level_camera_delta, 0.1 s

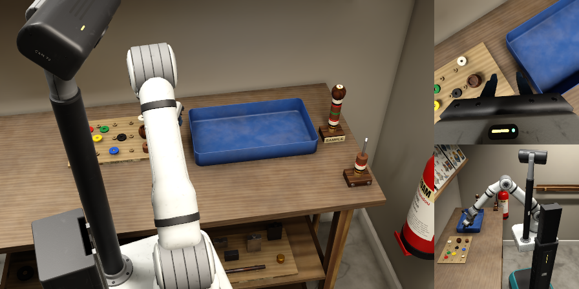R -164 1028 1239, 17 87 46, 94 -1 -34, 42. Base. Camera 1138, -1 68 74, 100 2 0

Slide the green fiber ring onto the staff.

R446502516500483500500 B500500500
